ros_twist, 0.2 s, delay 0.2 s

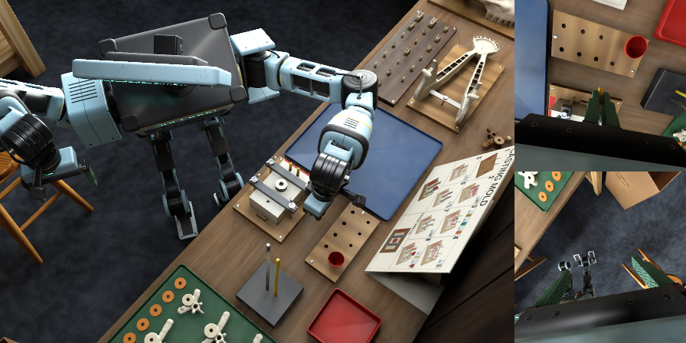R 380 -322 280, 0 0 -100, 0 -100 0, 110. L 572 255 132, 0 1 -100, 56 -83 0, 6. Base. Camera 1016 -54 1201, -50 16 -85, 32 95 -1

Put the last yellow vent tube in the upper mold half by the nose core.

right_twist: {linear: {x: 0.000, y: 0.000, z: 0.000}, angular: {x: 0.00, y: 0.00, z: 0.00}}
right_gripper: {position: 0.110}
left_twist: {linear: {x: -0.147, y: -0.156, z: 0.010}, angular: {x: 0.00, y: 0.00, z: 0.00}}
left_gripper: {position: 0.000}
cmd_vel: {linear: {x: 0.000, y: 0.000}, angular: {z: 0.00}}
